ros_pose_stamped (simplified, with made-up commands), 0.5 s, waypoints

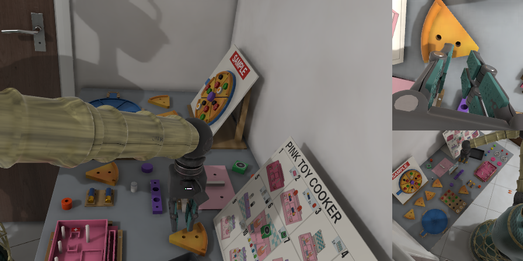R 633 -541 50, -1 0 -100, -94 34 1, 24. Camera 280 -1102 683, 47 73 -50, 87 -48 11
pose: {position: {x: 0.6327, y: -0.5408, z: 0.0498}, orientation: {x: 0.573, y: -0.819, z: -0.002, w: 0.002}}
gripper: {position: 0.0244}

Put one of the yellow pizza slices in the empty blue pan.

pose: {position: {x: 0.6741, y: -0.5775, z: 0.0442}, orientation: {x: 0.557, y: -0.831, z: -0.005, w: -0.002}}
